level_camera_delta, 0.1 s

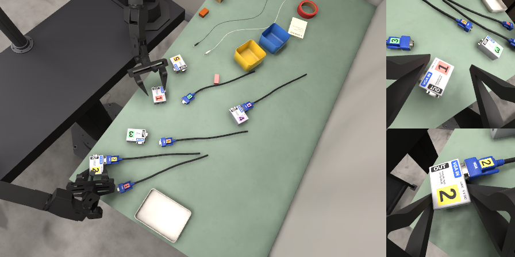R -287 969 168, -7 70 71, 99 0 10, 49. L -86 915 475, 29 67 -69, -90 -5 -42, 66. Camera 992, 6 94 33, 100 -7 0

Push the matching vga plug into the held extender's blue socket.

R499507500500500500517 L504513505505505498500
